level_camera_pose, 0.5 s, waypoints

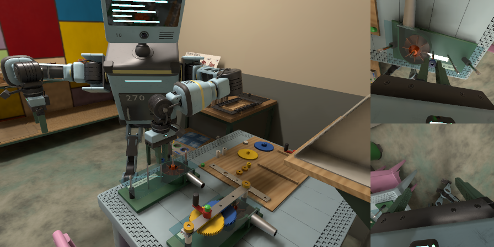R -560 377 823, 0 100 -1, -65 1 76, 110. L -77 464 731, 1 100 1, -72 1 -69, 18. Base. Camera 1308, 1 40 92, 100 -2 0
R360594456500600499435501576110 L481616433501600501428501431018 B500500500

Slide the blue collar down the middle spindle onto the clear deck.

L480617432500600500427500432010
